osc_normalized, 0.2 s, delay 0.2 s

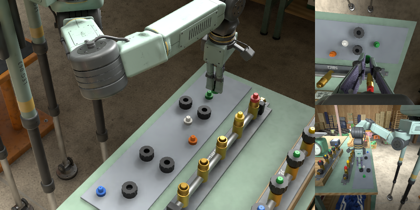R 565 137 98, 0 0 -100, -8 100 1, 10. Camera 985 -719 916, -42 59 -69, 82 58 0

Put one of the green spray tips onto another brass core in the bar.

[0.168, -0.240, 0.062, 0.000, 0.000, 0.000, 0.87]
